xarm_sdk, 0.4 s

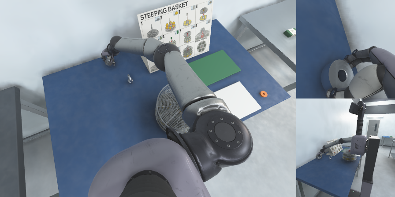R 660 -17 20, 0 -1 -100, 80 59 0, 47, tips 13 9 105, 20 70 105, 5 69 105, -8 34 49. Base. Head -24 67. Camera 106 -25 645, 35 -16 -92, -41 -91 0
arm.set_servo_cartesian([659.8, -17.0, 20.4, -179.8, 0.4, 126.5])
arm.set_gripper_position(501)
arm.move_thumb(13.0, 9.4, 104.5)
arm.move_index(20.4, 69.7, 105.4)
arm.move_middle(5.4, 69.3, 105.0)
arm.move_ring(-8.2, 33.9, 49.0)
base.move(0.0, 0.0, 0.0)
head.move(-23.9, 67.1)

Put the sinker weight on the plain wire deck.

arm.set_servo_cartesian([609.6, -43.3, 76.1, -180.0, 0.2, 136.4])
arm.set_gripper_position(344)
arm.move_thumb(16.5, 46.2, 94.3)
arm.move_index(18.2, 50.1, 102.3)
arm.move_middle(5.2, 50.8, 100.0)
arm.move_ring(-8.2, 34.9, 47.2)
